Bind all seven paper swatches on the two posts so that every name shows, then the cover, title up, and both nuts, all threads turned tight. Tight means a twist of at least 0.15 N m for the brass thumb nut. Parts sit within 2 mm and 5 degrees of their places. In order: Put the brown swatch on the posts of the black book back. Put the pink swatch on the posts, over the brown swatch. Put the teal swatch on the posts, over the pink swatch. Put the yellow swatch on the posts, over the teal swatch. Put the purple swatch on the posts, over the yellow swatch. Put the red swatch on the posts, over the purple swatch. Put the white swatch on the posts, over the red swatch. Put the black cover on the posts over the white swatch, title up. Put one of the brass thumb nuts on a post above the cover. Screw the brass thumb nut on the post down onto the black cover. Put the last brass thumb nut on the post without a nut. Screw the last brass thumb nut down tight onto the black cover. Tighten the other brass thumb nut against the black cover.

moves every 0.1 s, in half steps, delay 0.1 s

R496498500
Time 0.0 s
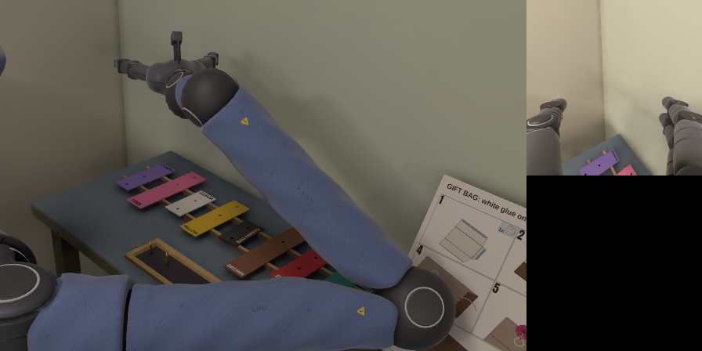C529 R459619577474516595597505525152t500408677i515590678m485590678e561659449

B495500494
B482500480
B467501465
B458502456
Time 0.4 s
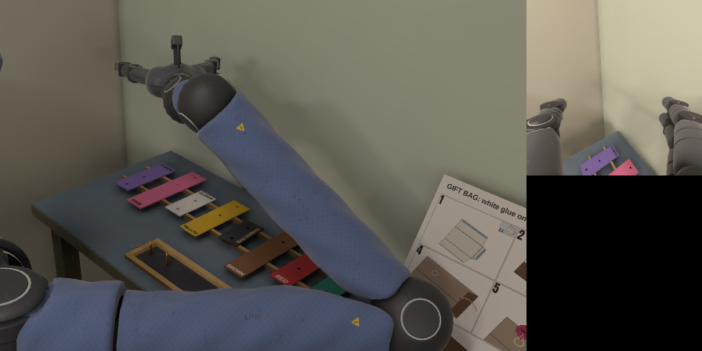C529 R460619568479516597598506520152t500408677i515590678m485590678e554658434

B459502457
B469501467
B485500484
R507504509
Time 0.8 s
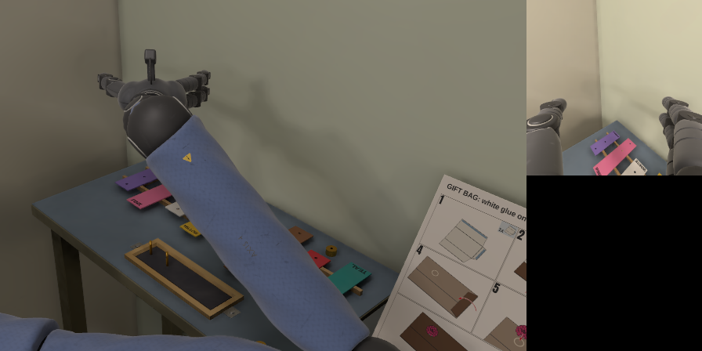C529 R457618551489515598599505511152t500408677i515590678m485590678e539659410

hold
hold
hold
hold
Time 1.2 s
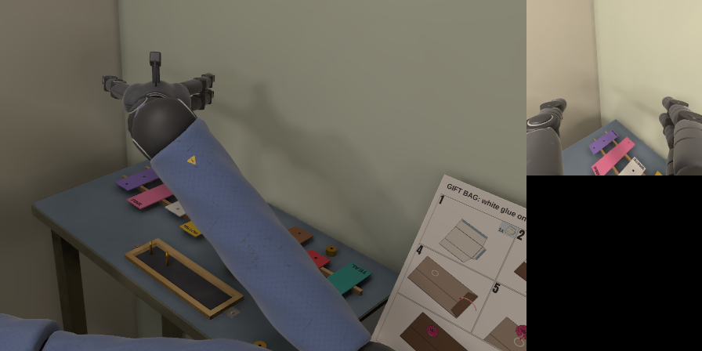C529 R458619551489515598599506511152t500408677i515590678m485590678e540659409

hold
hold
R504500501496502507500t500508500i500492500m500492500
R510504501491506514500t500512500i500488500m500488500
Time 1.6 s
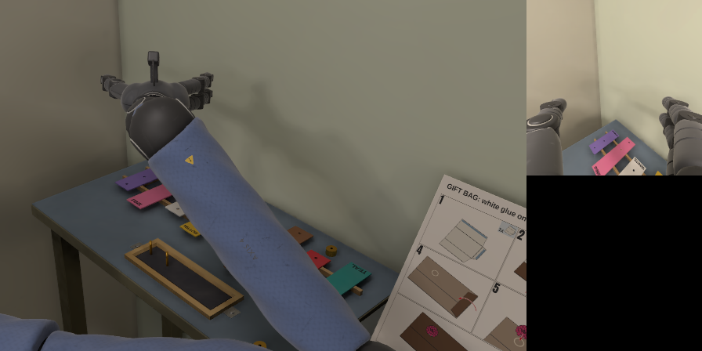C529 R458619552489516598599508510152t500410677i515588678m485588678e540659409

R516508501487510521500t500511500i500489500m500489500
R523512501485514526500t500509499i500490499m500490499
R527512501483516530500t500507500i500489500m500489500
R527512501483518530500t500506500i500489500m500489500
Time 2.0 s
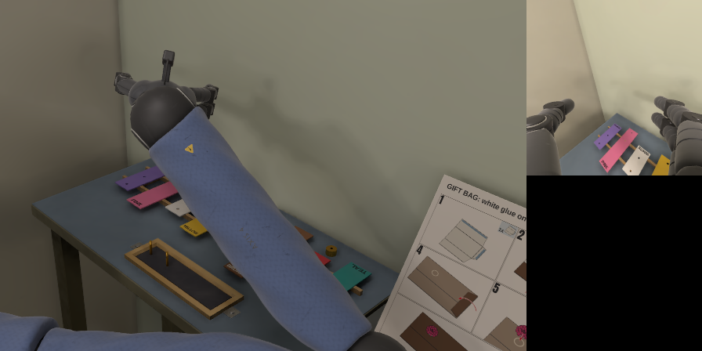C529 R464622552494525597596527500126t500424677i515573678m485573678e539653408

R525514500484520528500t500506500i500489500m500489500
R525514500486520529500t500507500i500489500m500489500
R523514500486522529500t500507500i500489500m500489500e496464486
R523514500486522527500t500508500i500489500m500489500e491444471
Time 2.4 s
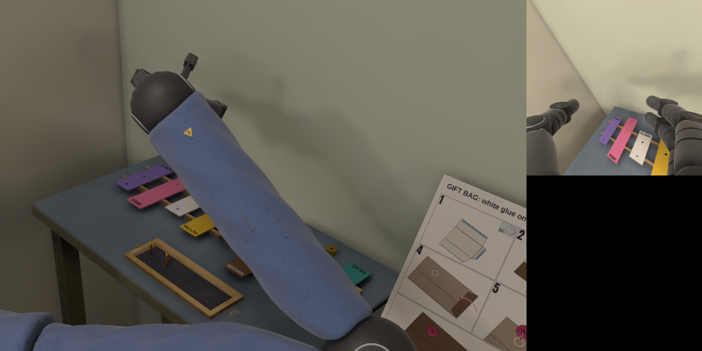C529 R470626552501535594587546482105t500432677i515560678m485560678e539646408

R522514497488522528500t500508500i500488500m500488500e488448473
R522514497488522528500t500509500i500488500m500488500e489452471
R522514497488524528500t500509500i500488500m500488500e488446468
R523514495488524528500t500509500i500489500m500489500e487452476
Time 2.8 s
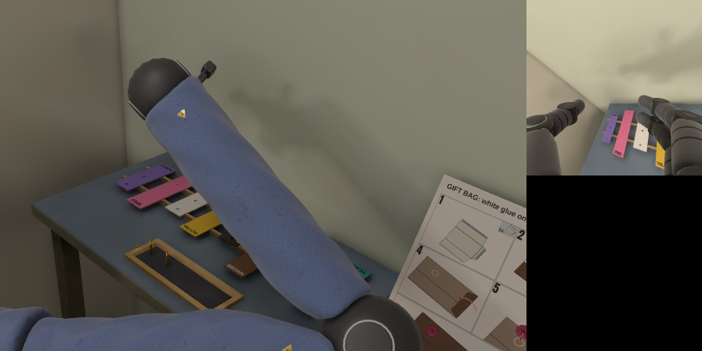C529 R476629551508543590571561465081t500442677i515546678m485546678e536633403

R519516494488524528500t500509500i500495500m500495500e488454475
R520516496488524528500t500510500i500496500m500496500e485450476
R520514496491524526500t500511500e481446470
R519516494492526525500t500502499i500497499m500497499e482452477
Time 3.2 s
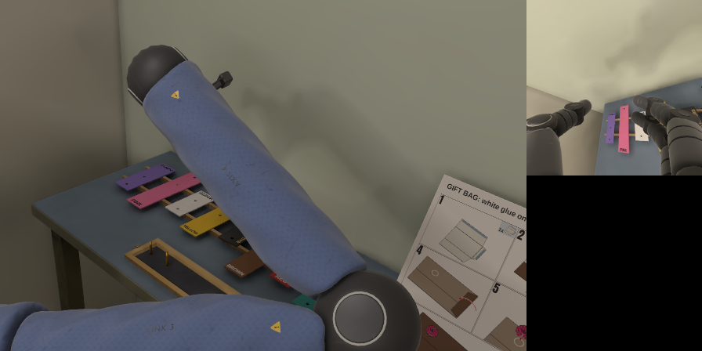C529 R481634550513552584549570449063t500454677i515539678m485539678e533622398

R518516491492526525500t500511498i500489498m500489498e486462487
R517516493491526526500t500501500i500499500m500499500e482456485
R519516494491526526500t500512498i500493499m500493499e479452482
R517514493492528525500t500501501i500505501m500505501e476446483
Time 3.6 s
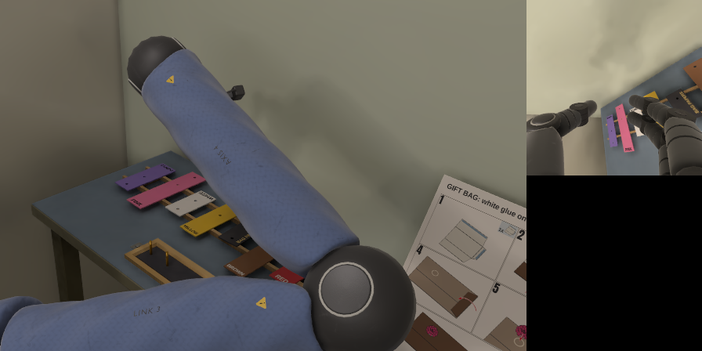C529 R486638548518560578524574437052t500460676i515534678m485534678e529612396

R517516493492528525500e483462494
R515516493492528525500t500497501e483464494
R517518493492528523500e481460494
R516516491492530523500e484464497
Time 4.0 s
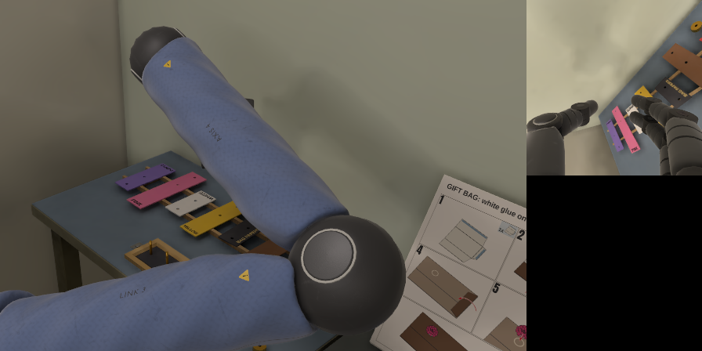C529 R490642546521568570497572431054t500461677i515538678m485538678e525602395

R513516492492530523500e480460495
R513518492492530523500e480464497
R514516490495530521500e480468502
R514518490495532521500e479464499
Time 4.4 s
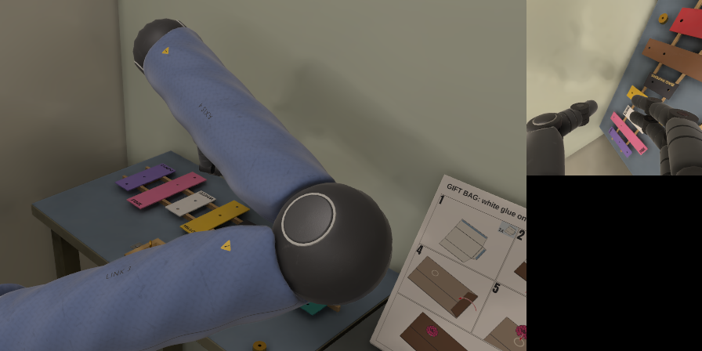C529 R494647544523575562469566431055t500461677i515538678m485538678e520594395

R513516492493532521500e484468503
R511516491493530521500e484470505
R513516492493532521500e480466502
R512516489494532519500e485476506
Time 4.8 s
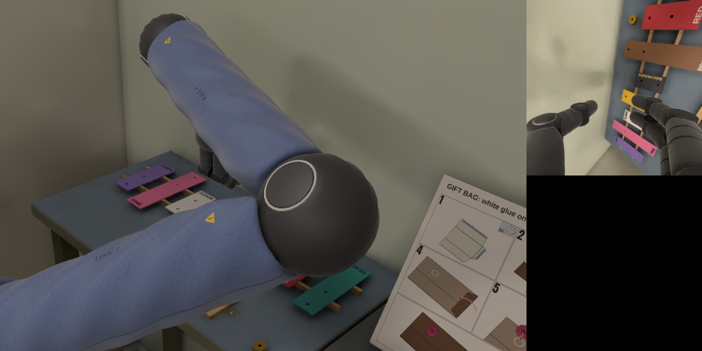C529 R497651541524582552444556439055t500461677i515538678m485538678e516586397

R510518489494532519500e490482509
R512518489494532517500e484472505
R512516489494534517500e485474507
R510516491494534517500e492486512
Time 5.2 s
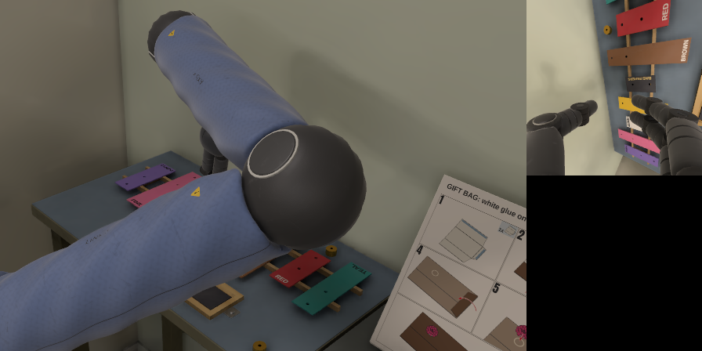C529 R501655539524587543424544453055t500461677i515538678m485538678e512580399

R510518491494534517500e484476509
R512518489494534517500e483476507
R510514489494534517500e492488510
R510518489494532517500e492486512
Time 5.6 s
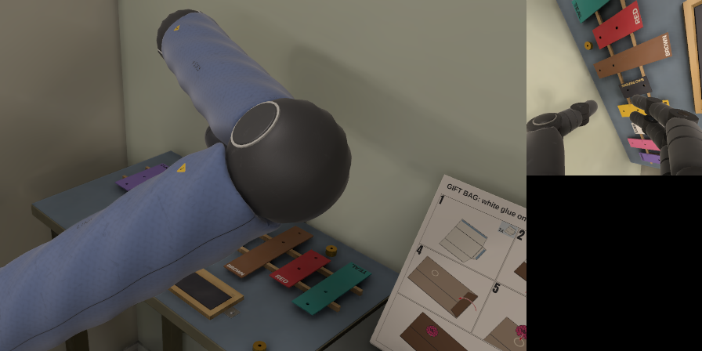C529 R503660536522592534409532472055t500461677i515538678m485538678e510576402

R510518489495534515500e483476511
R508516488495534513500e489484513
R508516488493534514500e501500515
R510518489493534514500e494492517
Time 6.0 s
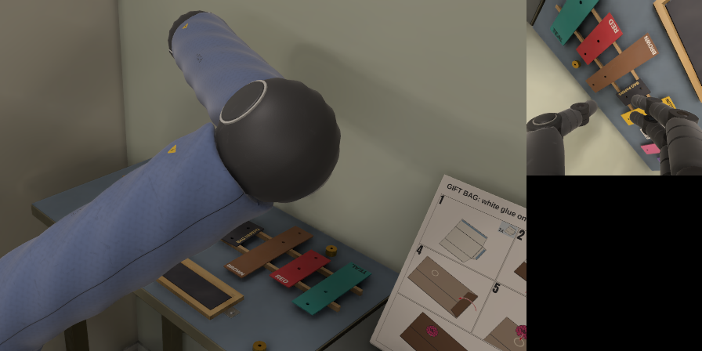C529 R506664533518595525402520495055t500461677i515538678m485538678e507572405

R510518491494534513500e485480514
R508514488494536513500e491488514
R508514488494536513500e506504515
R508518488494536513500e509508516
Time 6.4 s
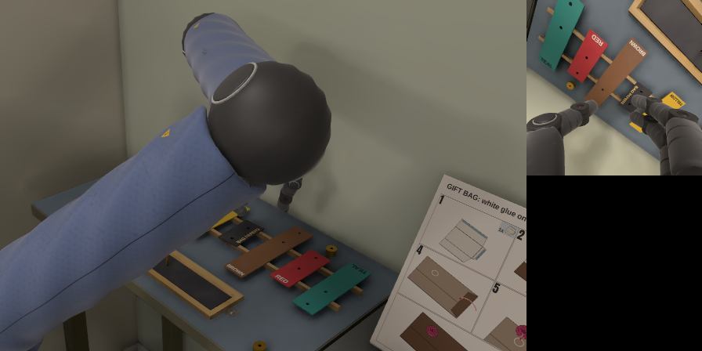C529 R508668530514598516403510520055t500461677i515538678m485538678e506570408

R508518488494536513500e492490516
R508516488492536512500e488484515
R506514487492536510500e499496516
R508518488492536510500e512512515
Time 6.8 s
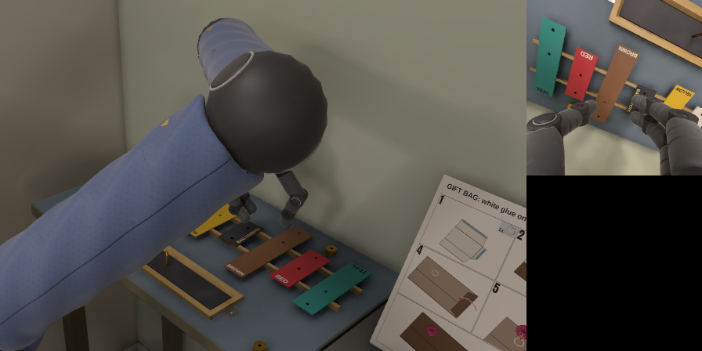C529 R510672527508599508411504545055t500461677i515538678m485538678e504568412

R511520487492534512500e514518513
R508516488492534512500e503502516
R505510491493528508500e488486515
R503506492494520504500e490488511
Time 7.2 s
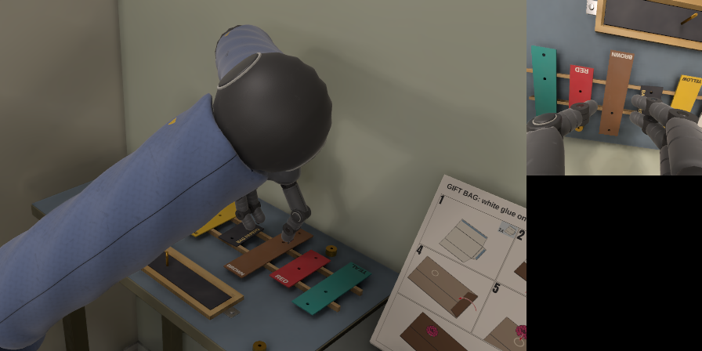C529 R513676525501600501424500565055t500461677i515538678m485538678e504568415

R499502496497510501500
hold
hold
R497498501500500500500
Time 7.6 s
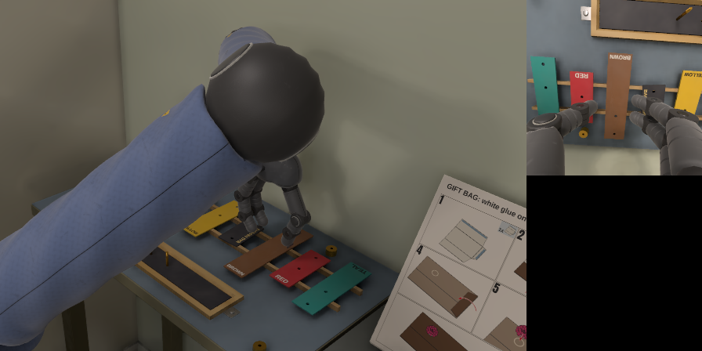C529 R513677524500600500427500569055t500461677i515538678m485538678e504567415

hold
hold
R496496501
hold
R496496501
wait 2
R496508505
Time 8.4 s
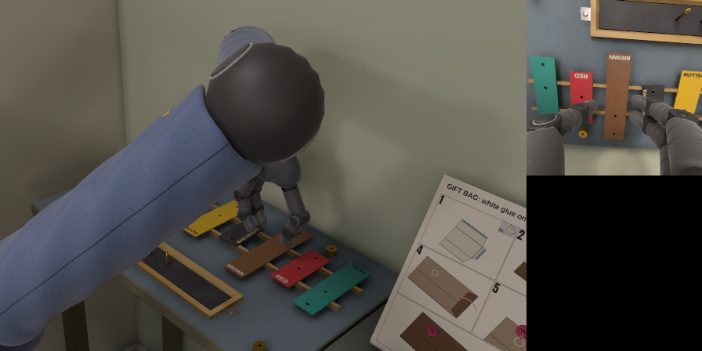C529 R513677524500600500427500568055t500461677i515538678m485538678e504567415

R497518509
R497526508
R499526504
R498518499
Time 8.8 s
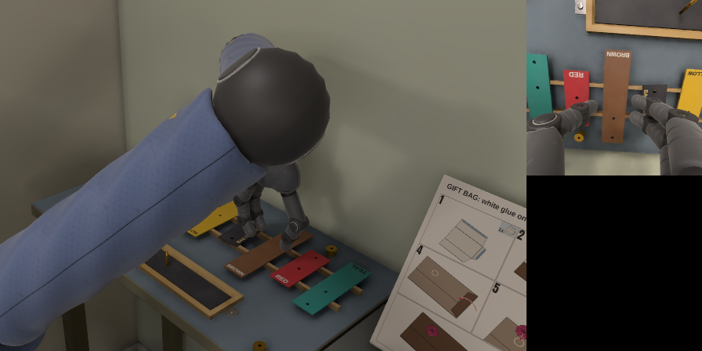C529 R513682525500600500427500569055t500461677i515538678m485538678e506570417

R496510499
hold
hold
hold
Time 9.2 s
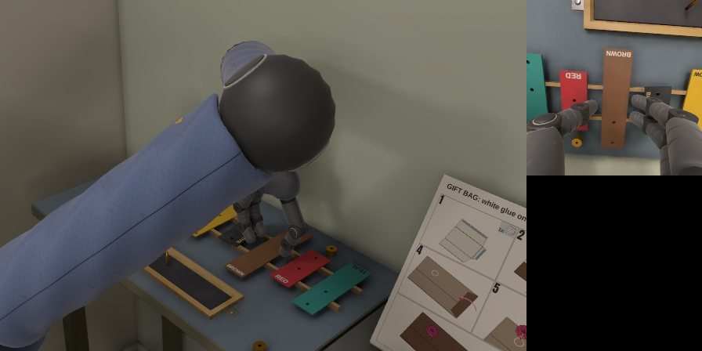C529 R513684525500600500427500569055t500461677i515538678m485538678e507571417

R497500501
R499502502
R499504502
R497504501
R496504501
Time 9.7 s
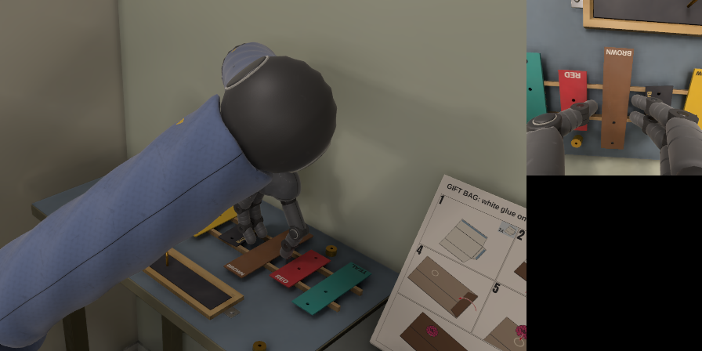C529 R513685525500600500427500569055t500461677i515538678m485538678e507572418

R497504501
R497504501
R497506501
R497504501e501500503
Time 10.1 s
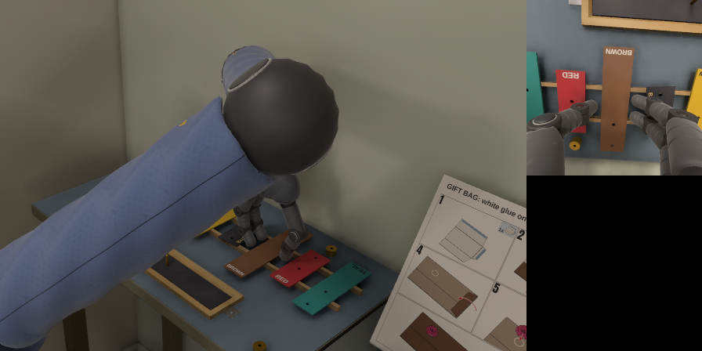C529 R513686525500600500427500568055t500461677i515538678m485538678e508573418

R498504499
R496504499
R498506499
R497504501
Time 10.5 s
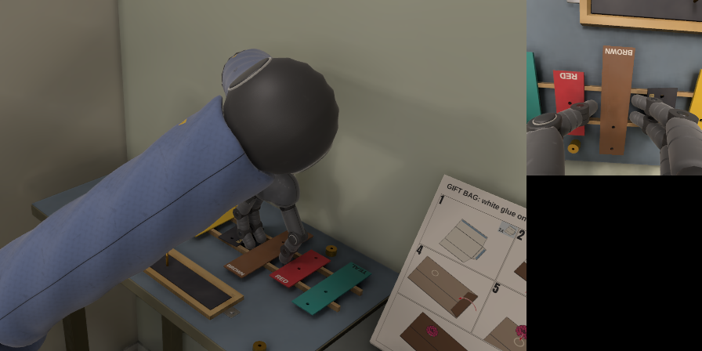C529 R513688525500600500427500568055t500461677i515538678m485538678e508572418

R497504501
R497504501
hold
R498498499
